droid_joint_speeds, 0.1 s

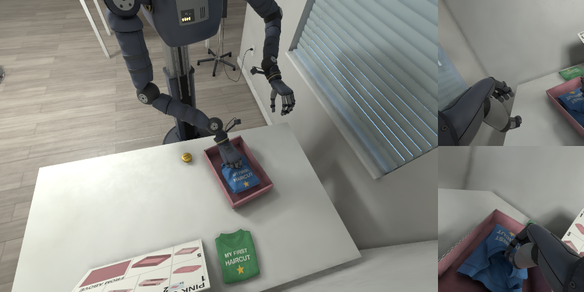R joints 13 7 -44 74 147 40 -107, 550 -25 840, 30 14 -94, 95 -7 30, 0, tips 16 40 123, 16 54 124, 7 45 63, -10 43 56, -22 42 51. L joints -9 53 -30 120 150 30 -91, 475 227 1012, 52 -26 -82, -85 -1 -53, 46, tips 15 -16 124, 21 -77 126, 4 -77 125, -12 -78 121, -28 -80 109. Torso joints 886. Base. Camera 840 -350 1677, -43 31 -85, 52 85 5

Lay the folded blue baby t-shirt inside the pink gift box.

[-0.08, 0.01, -0.02, 0.13, -0.03, 0.07, -0.01, 1.00, 0.000, 0.000, 0.000, 0.000, 0.000, 0.000, 0.000, 0.000, 0.000, 0.000, 0.000, 0.000, 0.000, 0.000, 0.000, 0.00, 0.00, 0.00, 0.00, 0.00, 0.00, 0.00, 0.52, 0.000, 0.000, 0.000, 0.000, 0.000, 0.000, 0.000, 0.000, 0.000, 0.000, 0.000, 0.000, 0.000, 0.000, 0.000, 0.000, 0.000, 0.000, 0.00]
